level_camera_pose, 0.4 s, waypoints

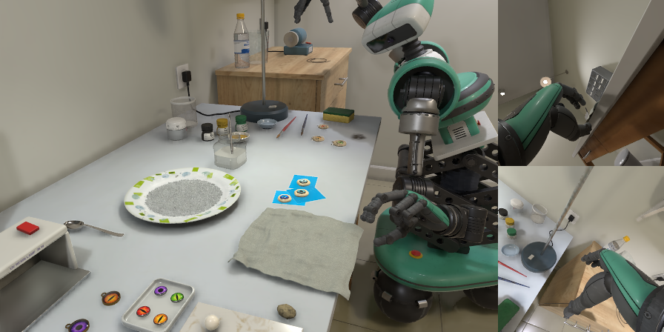R 222 91 1409, 0 100 0, -93 0 37, 96, tips 15 -12 123, 21 106 124, 4 106 125, -13 107 122, -28 104 102. L 222 406 593, -85 30 -43, 40 91 -15, 38, tips 15 -20 125, 23 -73 126, 6 -74 125, -10 -40 66, -21 -39 59. Camera 414, -1 42 91, 100 3 0
R555523602500600500407500537096t500500500i500500500m500500500r500500500l500500500 L556601398415530457540591485038t500500500i500500500m500500500r500500500l500500500

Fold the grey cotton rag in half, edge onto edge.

L550602399415530457540590484038
